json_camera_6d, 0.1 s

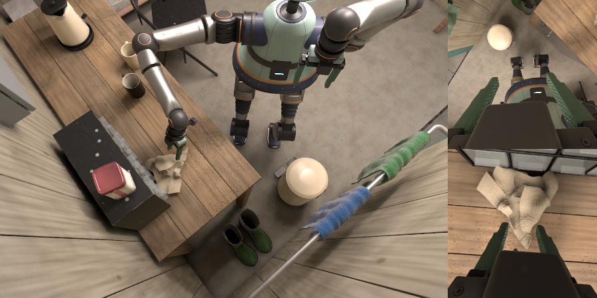R -204 13 1162, -22 50 84, -62 -73 27, 46. L 254 -193 825, 2 32 95, -99 -9 5, 80. Camera 1224, -2 -32 -95
{"right": {"position": [-0.204, 0.013, 1.162], "rotation": [-0.750, 0.466, -0.469, -0.624, -0.733, 0.271], "gripper": 0.046}, "left": {"position": [0.254, -0.193, 0.825], "rotation": [-0.101, 0.943, -0.318, -0.995, -0.091, 0.047], "gripper": 0.080}}

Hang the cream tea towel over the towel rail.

{"right": {"position": [-0.203, 0.014, 1.177], "rotation": [-0.756, 0.505, -0.417, -0.633, -0.725, 0.271], "gripper": 0.046}, "left": {"position": [0.254, -0.193, 0.825], "rotation": [-0.101, 0.943, -0.318, -0.995, -0.091, 0.047], "gripper": 0.080}}
